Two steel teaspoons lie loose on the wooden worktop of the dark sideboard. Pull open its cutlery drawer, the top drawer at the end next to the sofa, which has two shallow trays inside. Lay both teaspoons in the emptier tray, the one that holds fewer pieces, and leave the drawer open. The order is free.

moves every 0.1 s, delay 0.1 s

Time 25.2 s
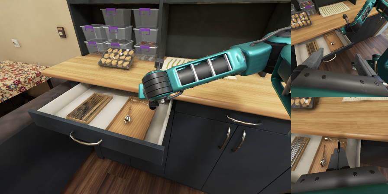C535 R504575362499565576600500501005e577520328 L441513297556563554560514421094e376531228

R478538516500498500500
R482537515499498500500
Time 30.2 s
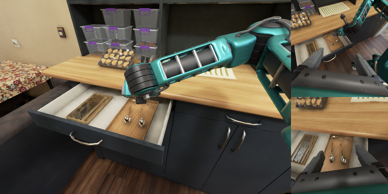C535 R495568358496566575600500505094e567516330 L441513297556562554560514421094e376530227

done
